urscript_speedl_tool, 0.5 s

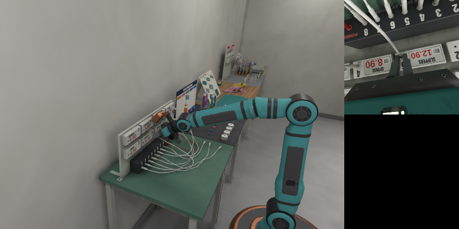R -68 651 1192, -73 59 35, -43 0 -90, 9. Base. Camera 795, 2 39 92, 100 -5 0

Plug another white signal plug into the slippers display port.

speedl(in_tool([-0.001, -0.001, -0.003, 0.00, 0.00, 0.01]), a=5)
rq_move(188)
set_base([0.001, 0.000, 0.000])
